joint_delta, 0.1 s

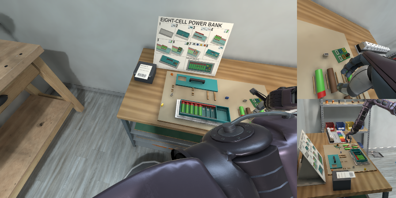R joints 35 114 -101 102 30 -31 134, 124 -631 83, 1 2 -100, 5 -100 -2, 20, tips 13 23 104, 20 55 105, 6 56 105, -8 34 55, -18 33 50. Torso joints 704. Base. Camera 111 -36 612, 49 -25 -84, -46 -89 0

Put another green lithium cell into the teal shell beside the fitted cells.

R453470549430693450487500t499500500i500501500m500500501r500500499l500500500 B500500500
